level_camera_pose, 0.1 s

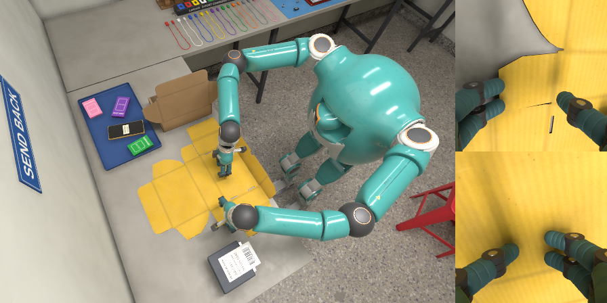R 18 936 436, -10 99 -9, 31 -5 -95, 24, tips 0 -21 145, 12 21 147, -12 21 147. L 40 922 249, -18 94 29, -46 -34 82, 51, tips 0 34 146, 12 -34 146, -12 -34 147. Base. Camera 956, 4 88 48, 100 -5 0
R505734359490599491531495405024t500500500i500500500m500500500 L510731312482594529454466582051t500500500i500500500m500500500 B500500500

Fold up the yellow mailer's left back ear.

R504739360491599491531495405038t500485505 L509729313483594530454466582036i500503500m500503499
